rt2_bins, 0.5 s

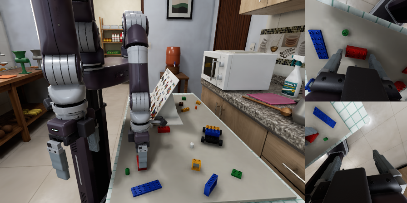R 206 -414 985, 0 0 -100, 0 -100 0, 94. L 276 -199 850, 0 0 -100, -52 85 0, 78. Base. Camera 490 -665 1262, -32 88 -34, 94 35 1

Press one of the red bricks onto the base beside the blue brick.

0 128 128 128 128 128 128 0 128 128 115 128 128 127 45 128 128 128
